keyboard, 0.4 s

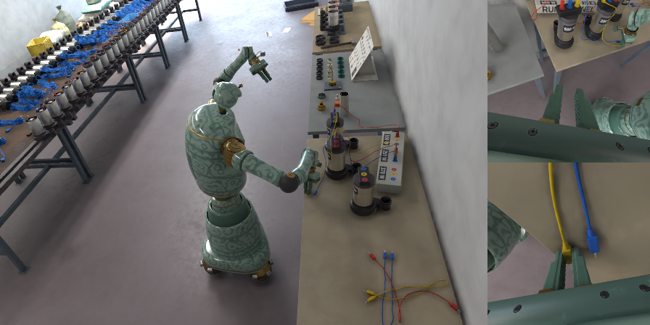R 108 1414 1505, -14 96 -22, 83 -1 -55, 12. L -24 1041 2133, 50 72 -48, -69 -1 -72, 19. Base. Camera 1428, -10 61 79, 99 17 0

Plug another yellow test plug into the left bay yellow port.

R> d3 r2 s22 q11 x12
